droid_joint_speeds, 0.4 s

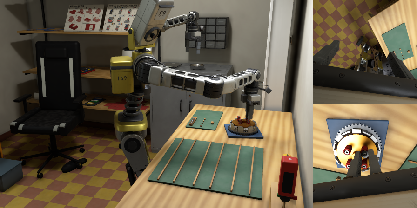R joints 79 32 -78 70 -100 92 -146, 549 -200 96, 0 0 -100, 6 -100 0, 17. L joints 149 60 -124 99 -61 105 -125, 378 331 351, 0 0 -100, 35 -94 0, 110. Torso joints 468. Base. Camera -76 -1640 640, 11 95 -30, 99 -12 -1

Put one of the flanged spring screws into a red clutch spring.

[-0.02, 0.00, -0.01, -0.01, -0.01, -0.02, -0.01, 0.93, 0.00, -0.01, 0.00, -0.01, 0.00, 0.00, 0.00, 0.00, 0.000, 0.000, 0.000, 0.000]
